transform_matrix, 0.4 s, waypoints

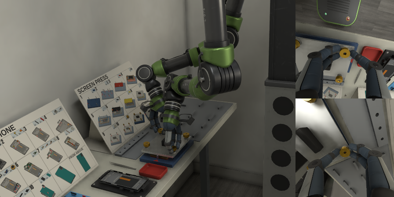R 392 -4 865, 0 1 -100, 92 -40 0, 21, tips 0 -19 146, 12 19 147, -12 18 147. L 278 118 866, 1 0 -100, -10 100 0, 23, tips 0 21 146, 12 -19 147, -12 -19 146. Base. Camera -354 1346 1599, 47 -80 -36, -87 -48 -8
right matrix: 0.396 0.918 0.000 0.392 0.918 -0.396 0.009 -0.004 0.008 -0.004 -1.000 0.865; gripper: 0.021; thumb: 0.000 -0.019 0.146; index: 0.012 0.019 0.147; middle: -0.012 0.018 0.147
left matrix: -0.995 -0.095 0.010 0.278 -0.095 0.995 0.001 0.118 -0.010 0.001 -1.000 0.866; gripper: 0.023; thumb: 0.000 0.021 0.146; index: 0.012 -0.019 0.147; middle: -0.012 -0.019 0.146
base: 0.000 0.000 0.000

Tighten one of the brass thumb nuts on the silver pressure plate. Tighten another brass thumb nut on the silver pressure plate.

right matrix: 0.916 0.402 0.001 0.393 0.402 -0.916 0.001 -0.006 0.001 -0.001 -1.000 0.866; gripper: 0.002; thumb: 0.000 -0.006 0.141; index: 0.012 0.010 0.144; middle: -0.012 0.009 0.144
left matrix: -0.793 0.609 0.002 0.276 0.609 0.793 -0.001 0.117 -0.003 0.001 -1.000 0.866; gripper: 0.004; thumb: 0.000 0.012 0.143; index: 0.012 -0.011 0.144; middle: -0.012 -0.013 0.144
